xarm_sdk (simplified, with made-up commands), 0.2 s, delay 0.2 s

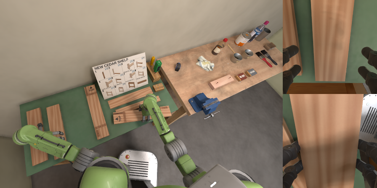R 460 54 59, -5 4 -100, -96 -27 4, 82, tips 18 -51 147, 18 48 146, -18 48 147, -18 -51 146. L 202 633 89, 0 0 -100, 49 -87 0, 101, tips 18 58 146, 18 -58 147, -18 -58 147, -18 58 147. Base. Camera 158 153 1035, 44 -6 -90, 9 -99 11
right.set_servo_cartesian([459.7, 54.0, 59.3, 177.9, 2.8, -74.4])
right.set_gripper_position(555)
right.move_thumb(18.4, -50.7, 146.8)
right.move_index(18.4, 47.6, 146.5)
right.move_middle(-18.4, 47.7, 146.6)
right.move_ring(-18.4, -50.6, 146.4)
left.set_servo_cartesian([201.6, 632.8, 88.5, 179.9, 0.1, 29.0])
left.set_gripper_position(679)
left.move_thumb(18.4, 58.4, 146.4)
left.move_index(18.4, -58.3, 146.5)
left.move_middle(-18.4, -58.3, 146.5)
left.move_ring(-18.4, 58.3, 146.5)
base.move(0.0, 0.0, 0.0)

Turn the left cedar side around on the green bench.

right.set_servo_cartesian([454.4, 58.0, 36.5, 180.1, 0.4, -61.1])
right.set_gripper_position(454)
right.move_thumb(18.4, -19.8, 142.8)
right.move_index(18.4, 3.4, 136.3)
right.move_middle(-18.4, 2.5, 136.4)
right.move_ring(-18.4, -4.4, 137.0)
left.set_gripper_position(683)
left.move_thumb(18.4, 58.5, 146.3)
left.move_index(18.4, -58.8, 146.7)
left.move_middle(-18.4, -58.8, 146.7)
left.move_ring(-18.4, 58.9, 146.7)
base.move(0.0, -0.1, 0.0)
